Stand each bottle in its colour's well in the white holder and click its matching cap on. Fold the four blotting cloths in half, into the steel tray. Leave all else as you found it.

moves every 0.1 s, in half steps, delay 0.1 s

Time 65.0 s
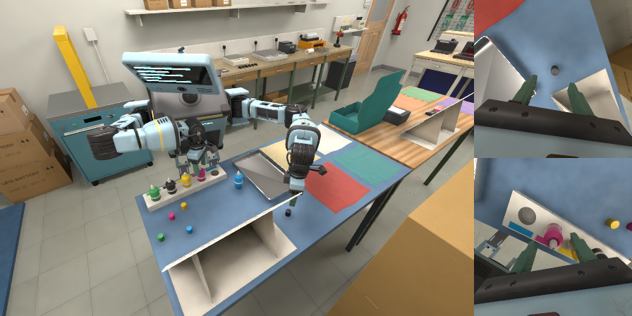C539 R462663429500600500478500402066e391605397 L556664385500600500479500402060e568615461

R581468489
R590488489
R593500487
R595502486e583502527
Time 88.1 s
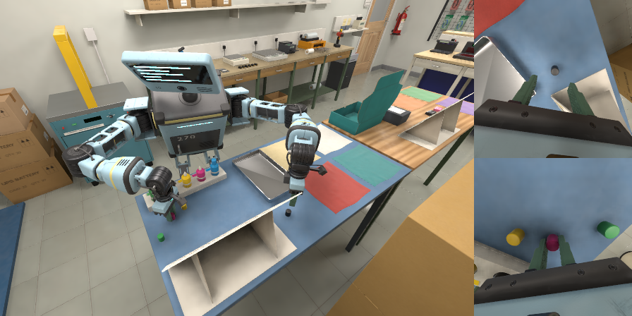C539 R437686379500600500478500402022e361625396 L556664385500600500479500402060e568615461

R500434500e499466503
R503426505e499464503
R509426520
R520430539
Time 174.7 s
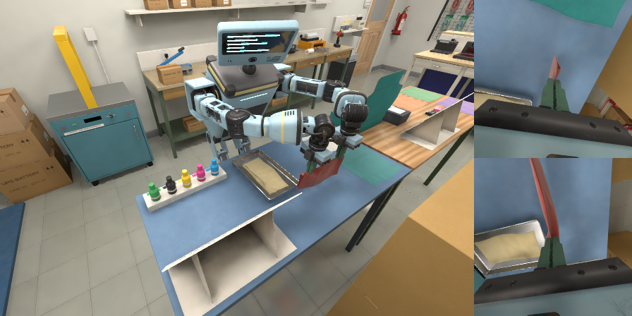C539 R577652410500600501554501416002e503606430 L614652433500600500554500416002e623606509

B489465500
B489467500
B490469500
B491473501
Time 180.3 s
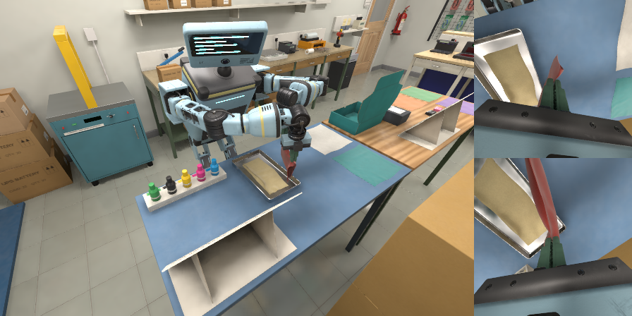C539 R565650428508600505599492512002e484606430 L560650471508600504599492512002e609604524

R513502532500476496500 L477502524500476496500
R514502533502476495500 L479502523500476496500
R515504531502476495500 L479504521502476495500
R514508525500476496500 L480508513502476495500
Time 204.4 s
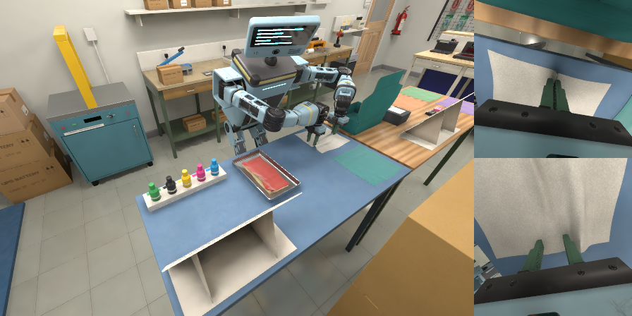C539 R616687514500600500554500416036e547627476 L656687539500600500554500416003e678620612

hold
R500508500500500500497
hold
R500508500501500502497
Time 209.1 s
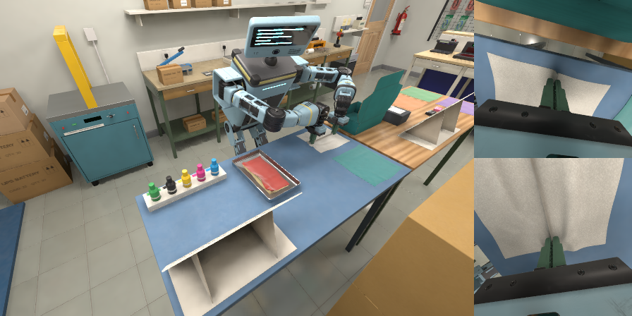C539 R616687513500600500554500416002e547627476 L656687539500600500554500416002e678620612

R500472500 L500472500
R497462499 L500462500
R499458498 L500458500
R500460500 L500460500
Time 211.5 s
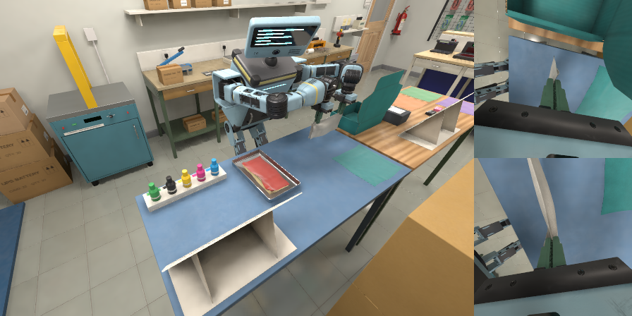C539 R616652513500600500554500416002e549609475 L656652539500600500554500416002e678609612

hold
B500499500
B500496500
B500491500
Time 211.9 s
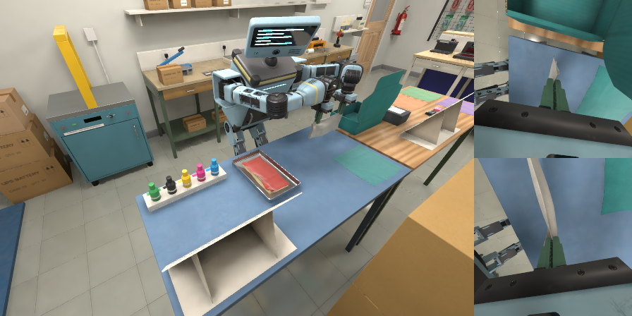C539 R616652513500600500554500416002e549609475 L656652539500600500554500416002e678609612

B501487500
B501483500
B501479500
B501475500
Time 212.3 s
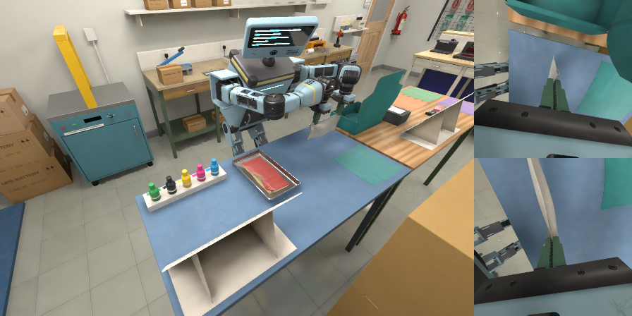C539 R611652510500600500554500416002e544609472 L652652536500600500554500416002e674609609

B501472500
B501470499
B501468499
B501466500
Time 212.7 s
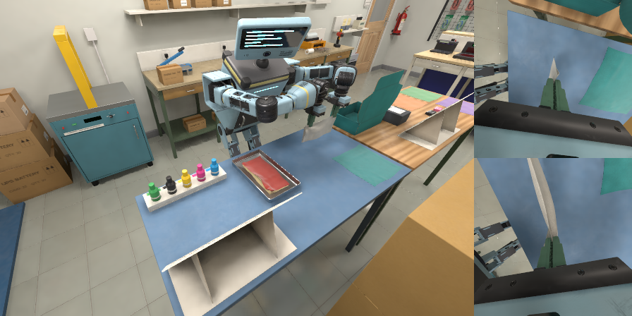C539 R602652503500600500554500416002e535609466 L642652529500600500554500416002e664609602

B501464500
B501462500
B501462500
B501462500
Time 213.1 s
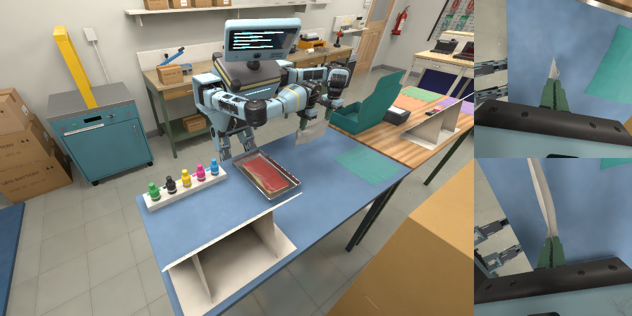C539 R589652495500600500554500416002e522609457 L629652520500600500554500416002e651609593

B501463500
B501464500
B502465499
B502467499
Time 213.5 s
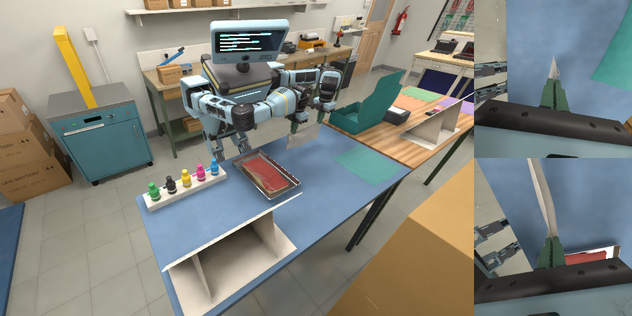C539 R575652485500600500554500416002e508609447 L616652511500600500554500416002e638609584

B501469500
B501472500
B501475500
B500479500
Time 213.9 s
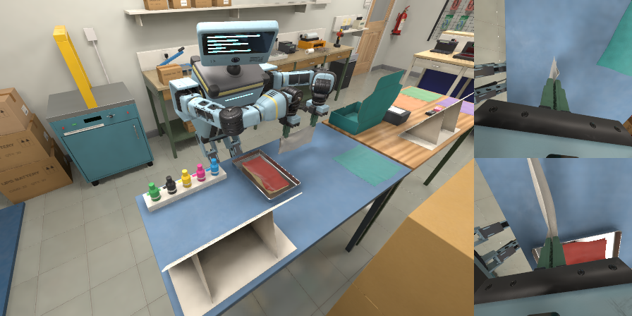C539 R564652477500600500554500416002e497609439 L605652503500600500554500416002e627609576

B500483500
B501487500
B501490500
R502500499
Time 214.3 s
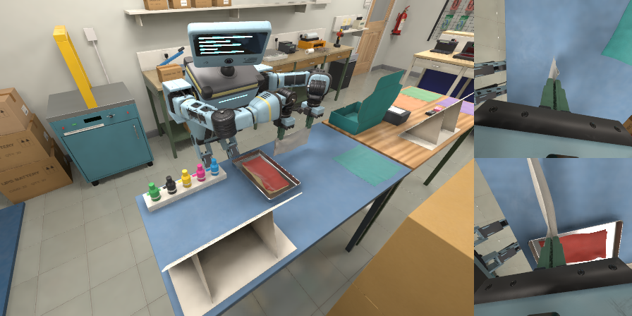C539 R557652473500600500554500416002e490609435 L598652498500600500554500416002e620609571

hold
hold
hold
hold
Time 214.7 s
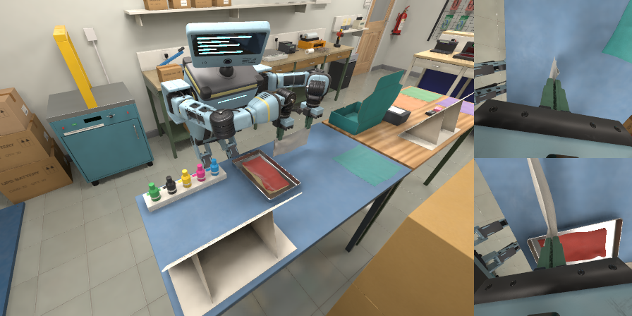C539 R557652472500600500554500416002e489609434 L597652498500600500554500416002e619609571

hold
hold
hold
R504500495500494500500 L497500504500494500500
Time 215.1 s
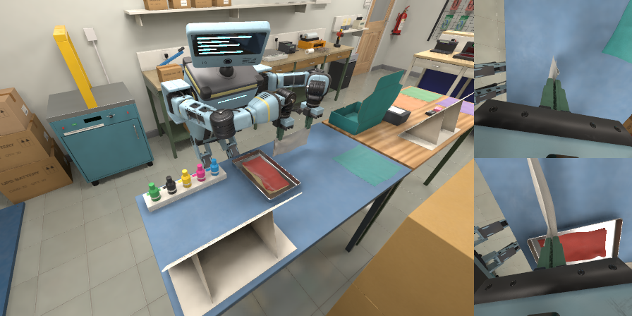C539 R556652472500600500554500416002e489609434 L597652498500600500554500416002e619609571

R509500488500488500500 L494500506500488500500
R513500482500480500500 L492500507500482500500
R515500478500476500500 L490500508500476500500
R516500475501474497500 L488500507500474500500
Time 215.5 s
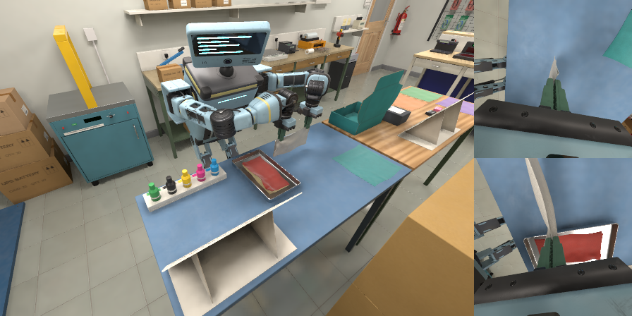C539 R558652470499600500561500421002e490609435 L596652499500600500561500421002e619609571

R516500475501474497500 L486500508500474500500
R516500475500474500500 L483500507500474500500
R515500478500474500500 L482500505500474500500
R515500478499474498500 L480502502500474500500
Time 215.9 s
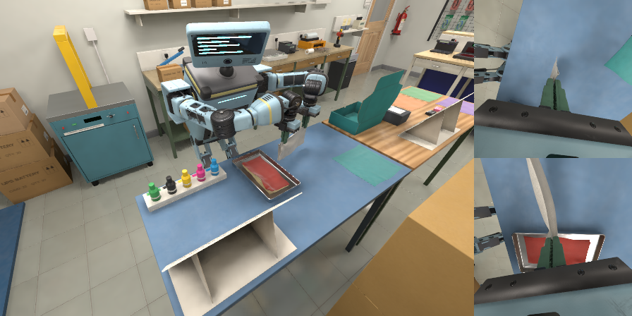C539 R562652464500600500575500434002e490609435 L593652500500600500575500434002e619609572

R514500476501474497500 L479502500500474500500
R514500476500474500500 L477500499500474500500
R515502478500474500500 L477500499500474500500
R515502478499474498500 L476502497502474499500
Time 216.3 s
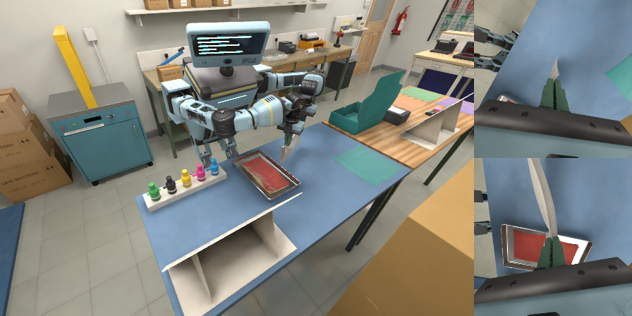C539 R565652459500600501587500450002e491609436 L589652500501600500587499450002e619609570

R515502478501474497500 L475502496502474499500
R513500479501474497500 L473502492502474499500e503488480
R512500480501474497500 L473502492500474500500e500492475
R512502480501474497500e502494504 L472500490499474498500e502496471
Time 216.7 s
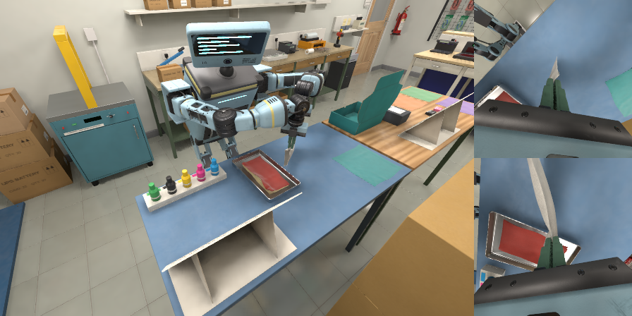C539 R568652455501600501595499468002e492609437 L583652500501600501595499468002e620608566

R512504480501474497500 L469502490501474497500e499494466
R512500480501474497500 L468502488501474497500e498496460
R510506481501474497500 L467506486502474499500e498496460
R509504484501474497500 L466504484501474497500e498498455
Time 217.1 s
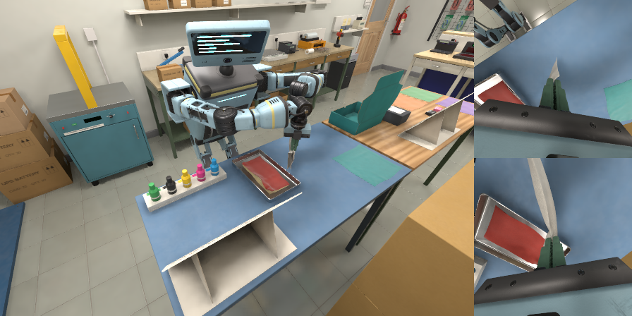C539 R571653450503600502599498488002e493608438 L577653497503600502599497488002e620607559

R509500484500476496500 L467500482501474497500e494490453
R507506484500476496500 L465504483501476497500e494498453
R508502482502474495500 L465502478500476496500e492496448
R506508483502474495500 L463508479502474495500e489494442
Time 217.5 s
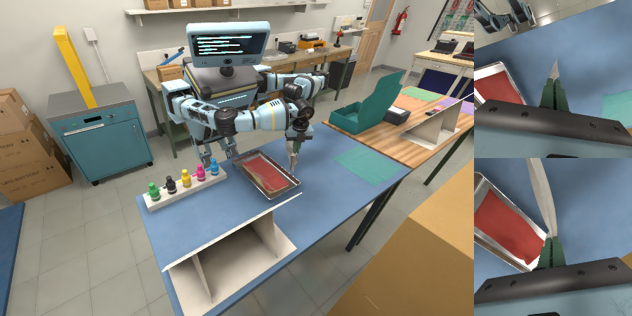C539 R573653446505600503600495507002e493608438 L569653494505600503600495507002e619606549

R505506484502474495500 L464506476502474495500
R504506486502474495500 L463504475500474496500
R504506486501476493500 L462506473500474496500
R501506486501476493500 L462508473502476495500
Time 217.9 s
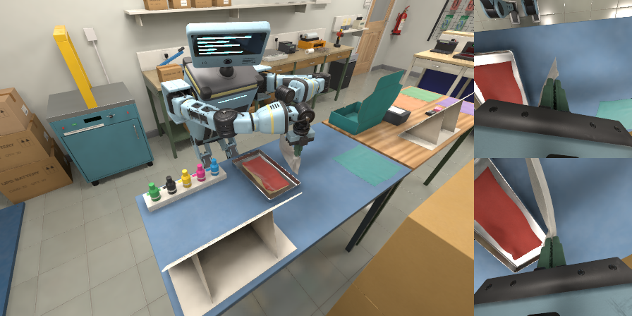C539 R574655443508600505596491527002e492610437 L561655489508600505596491526002e616605536

R499506487501476493500 L461508471501476493500
R500508488501474493500 L461506471501474493500
R499508489501476493500 L463506470501476493500
R499506489501482493500 L470506475501482493500
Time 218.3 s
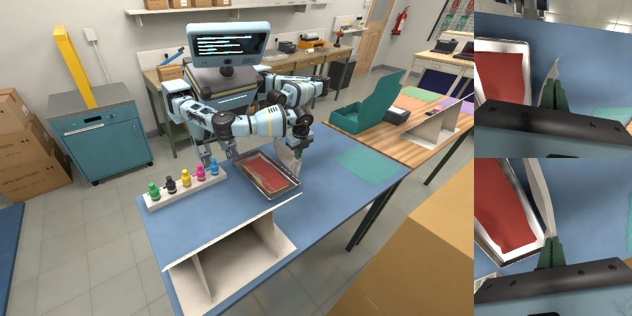C539 R574656440512599508589486544002e490612435 L553656483512599508589486544002e610604522

R498504492502488495500 L480506484500488496500
R499502498501492497500 L489502492499492498500
hold
L500500500
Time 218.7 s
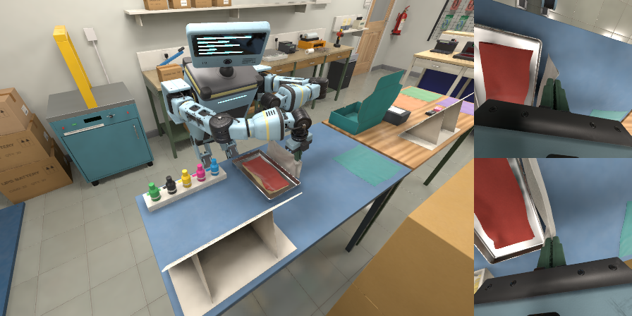C539 R574657439515598510583482553002e488613433 L548657479515598509583483553002e605604515

hold
hold
hold
hold
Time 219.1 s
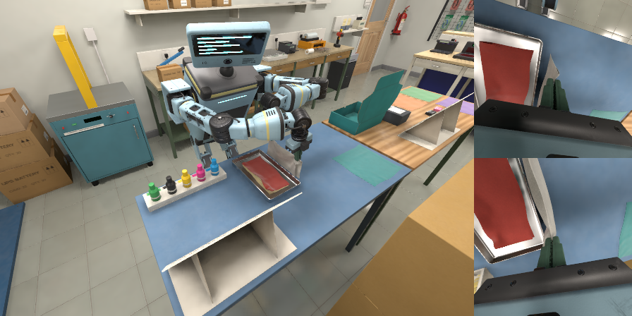C539 R574657439515598510583483553002e488613433 L548657479515599509583483553002e605604515

hold
hold
hold
hold
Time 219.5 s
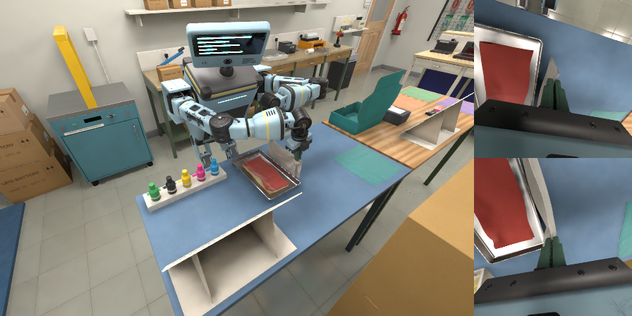C539 R574657439515598510583483553002e488613433 L548657479515599509583483553002e605604515

hold
hold
hold
hold
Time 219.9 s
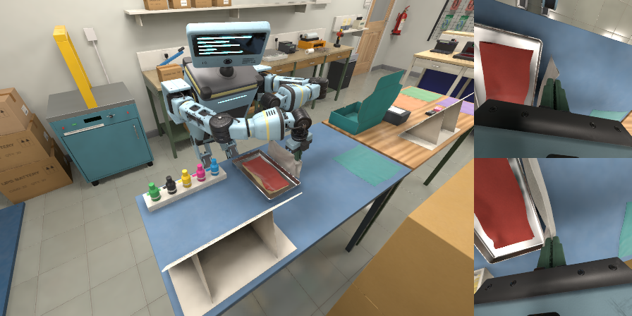C539 R574657439515598510583483553002e488613433 L548657479515599509583483553002e605604515

hold
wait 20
R493502495 L493502495502500499500
R483504489501500497500 L483504489504500498500
R471508481503500496500e465506469 L472506483503500496500
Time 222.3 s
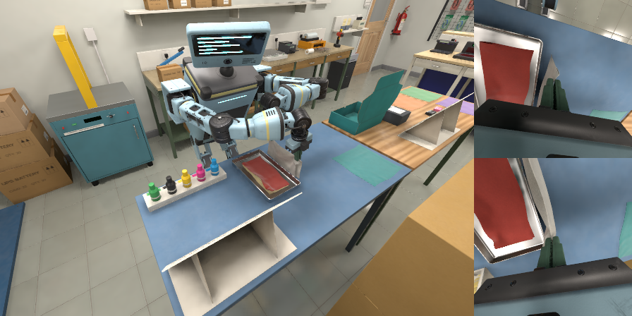C539 R573657438515598509583483553002e488613433 L548657478515598509583483553002e605604514

R466510480504500495500 L466510480503500496500
R466512480 L466512480503500496500
R467514482503500496500 L468514479503500496500
R467514482503500496500 L468512479502500495500
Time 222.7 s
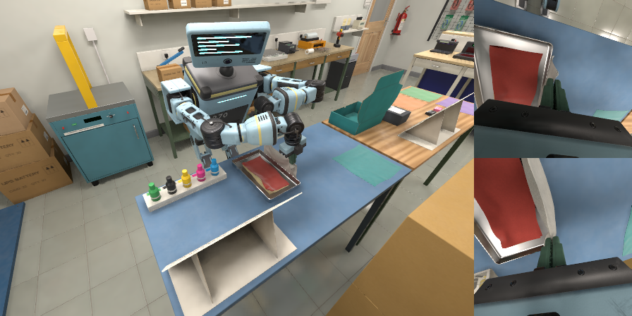C539 R566659434518598511582479553002e480616426 L541659474518598512582479552002e599604506

R466514480504500495500 L468514479502500495500e465496465
R469516481506500494500 L469516481503500494500e461480467
R471518481505500493500 L471518481503500494500e457476467
R471520481505500493500 L471520481505500493500e457490467
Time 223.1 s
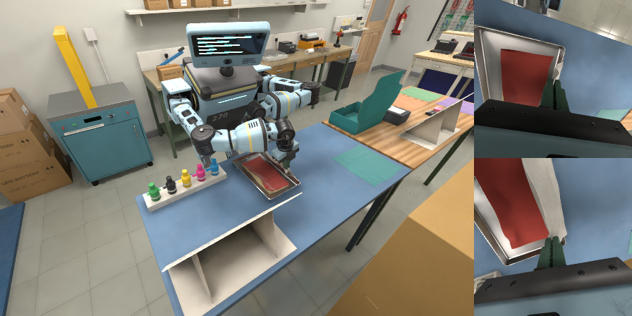C539 R559663430521597514582475552002e471620420 L534663470522597514582474552002e590603498

R471524481505500493500 L471522481505500493500e454504466
R471522481504500491500 L471522481505500493500
R472526483506500490500 L472524483505500493500
R472526483507500492500 L474526482504500491500
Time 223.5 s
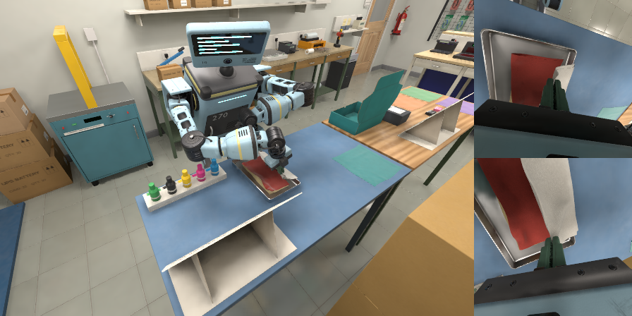C539 R553667426527595517580468551002e461624417 L528667466527595518580468551002e581602491

R474524482505500493500 L474524482504500491500
R472524483505500493500 L472524483505500493500e450500475
R472524483505500493500 L472524483505500493500e446488477
R472524483505500493500 L473524481503500494500
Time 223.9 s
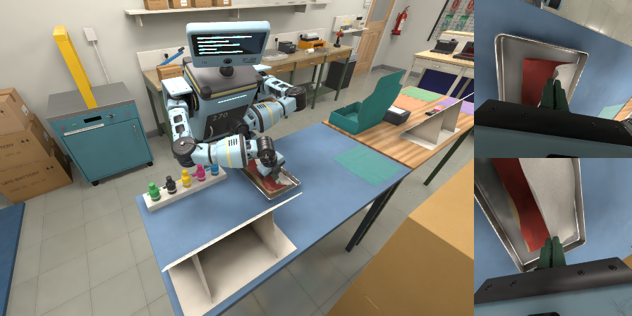C539 R547673422533592521578461549002e452630415 L522673462533592521578461549002e570605485

R472524483505500493500 L474524482503500494500
R475526484503500494500 L475526484503500494500
R476528486503500494500 L476528486503500494500
R482524487e476508497 L483524489
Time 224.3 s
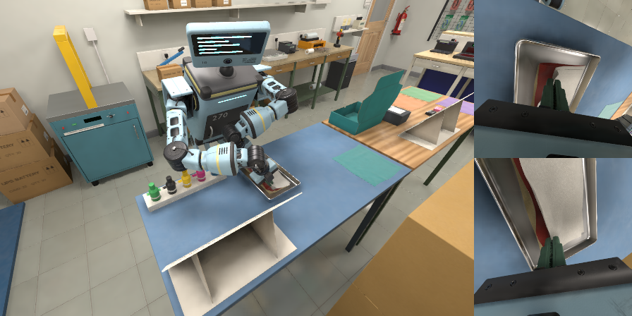C539 R542678418538589524576455548002e444634414 L516678458538589524575455548002e560606481

R486518492 L489516492
L495508496
R500502500
hold
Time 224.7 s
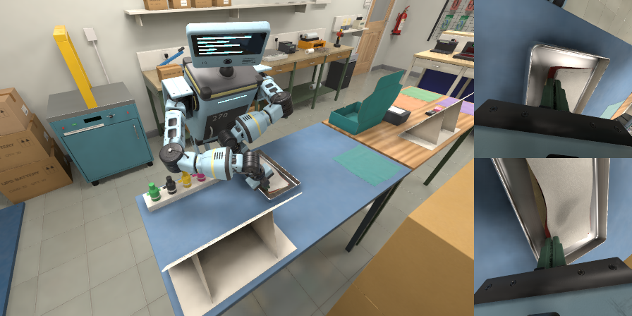C539 R539682417539589525575453547002e440636414 L513682457539589525575454548002e555609480

hold
R500500500500500500516 L500500500502500499516
hold
hold
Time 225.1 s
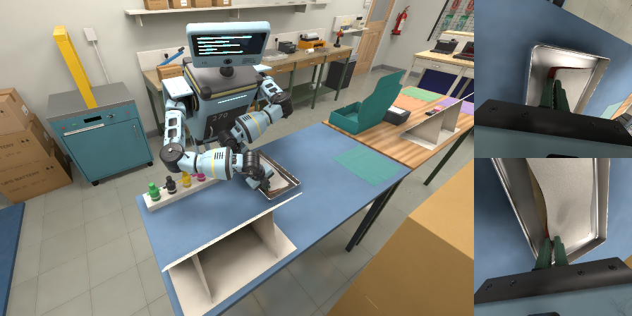C539 R539682417539589525575454547014e440636414 L513682457539588526574453547010e555610480

hold
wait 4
R493486495 L493486495e495502498
R484470491 L484470491e496506500
R484458491499500503500 L484460491497500504500
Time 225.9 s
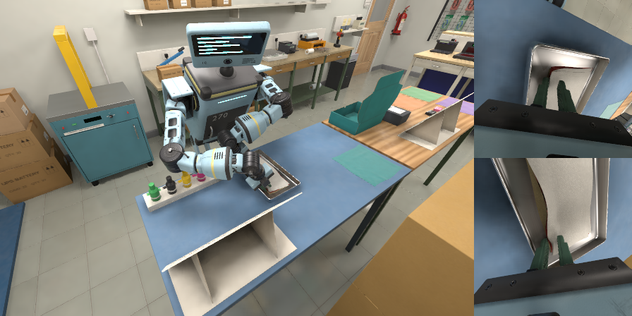C539 R538681416539589525575454547018e439635413 L513681456540588526574453547018e555610480

R491458496495500507500 L490458494495500507500e512472505
R502458499492500514500 L503458501491500512500e531462510
R510462506489498517500 L510460506489500517500
R516464509489500517500 L514464508488500520500
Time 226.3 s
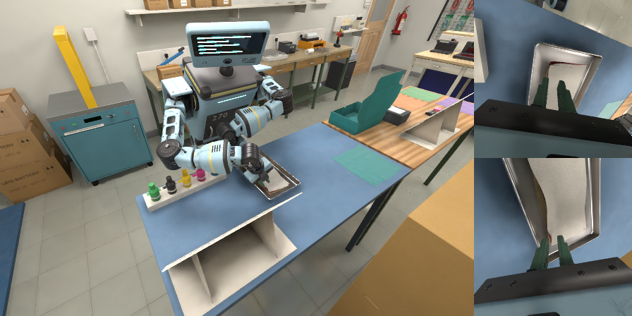C539 R536672415534591522577459549018e440629412 L511672455535591522577459549018e557605481

R516468509489500517500 L515468510489500517500
R515470510488500520500 L515470510489500517500
R515470510488500520500 L515470510489500517500
R516472509487500518500 L517472511489500517500
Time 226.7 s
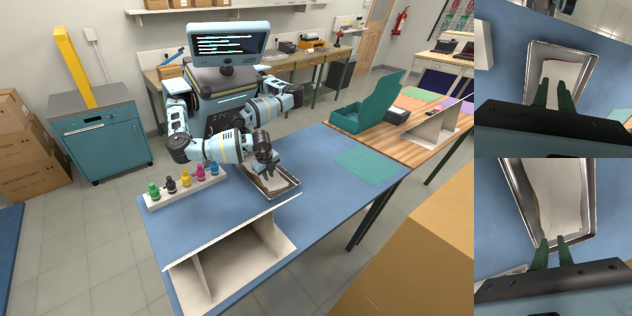C539 R539665417521597514582475552018e450622413 L514665457522597514582475552018e570601485

R516474509487500518500 L517474511489500517500
R518474513489500517500 L518476513488500520500
R520476512489500517500 L518478513489500517500
R517482511492500514500 L516482509492500514500
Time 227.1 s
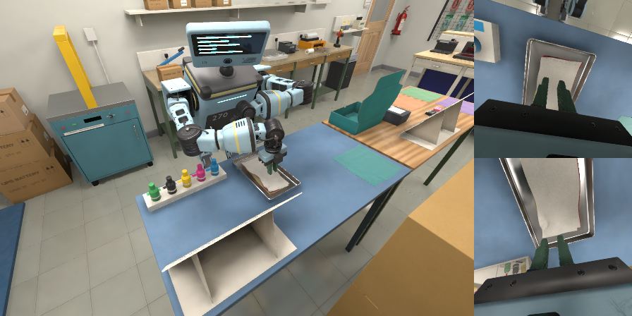C539 R543659419508600505584491553018e461615416 L517659460508600505584491554018e582600492

R511488508494500510500 L510488506494500510500
R504494503 L505494504
hold
hold
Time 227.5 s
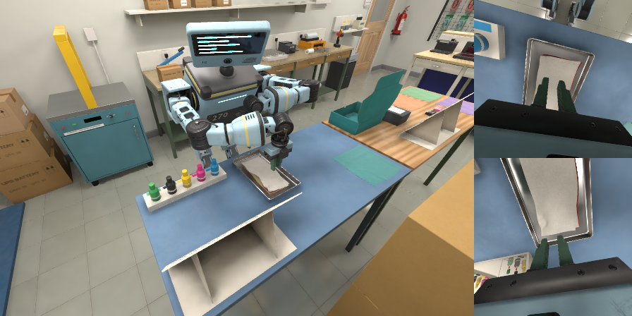C539 R546656421500600500584500554018e468611419 L520656461500600500584500554018e588600497

hold
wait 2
R501502502
hold
hold
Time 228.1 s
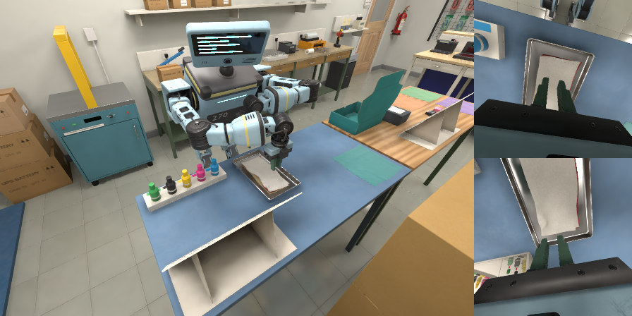C539 R546656421500600500584500554018e468611419 L520656461500600500584500554018e588600497

hold
R494500494500508500521 L518502499500508500540
R489500488500516500500 L538502499500518500540
R483500482500524500500 L560500497500526500540
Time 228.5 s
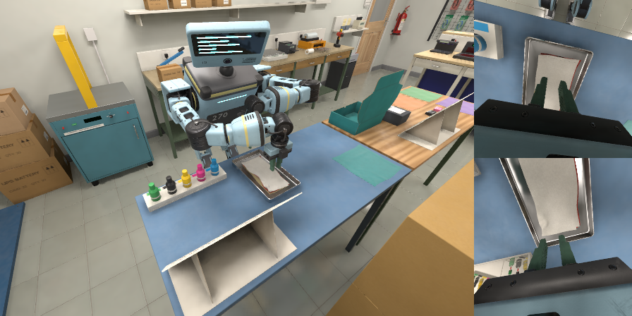C539 R545656420500600500587500550030e468611419 L523656461500600500586500550031e589600498

R477500479498530501500 L571500497500530500540
R475500475498534501500e475496488 L578502496500534500540
R475500475500534500500e475496488 L578502496500534500532
R473500476500534500500e475498488 L577500494500534500500
